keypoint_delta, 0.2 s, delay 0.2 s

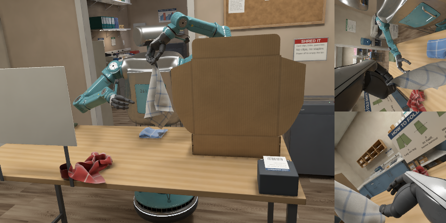R -213 327 1365, 90 18 -39, -40 0 -92, 40, tips 15 19 124, 21 74 125, 4 74 125. L -74 123 1320, -31 81 -50, 79 -8 -61, 0, tips 14 -43 122, 21 -54 124, 4 -54 124. Base. Camera 536, -2 27 96, 100 7 0

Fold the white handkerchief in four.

R500500500498500496502500504t500500500i500500500m500500500 L493490490504521533508520538t502496499i499504499m500500500 B500500500
